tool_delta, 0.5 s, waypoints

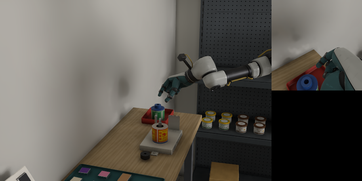R 110 482 1370, -60 77 -19, -30 0 95, 41, tips 15 8 124, 15 85 125, 6 44 74, -10 41 66, -21 39 60. Base. Camera 589, -1 31 95, 100 2 0

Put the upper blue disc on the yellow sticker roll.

R498499539500500500486t500509500i500488500m500500500r500500500l501500500 B500500500
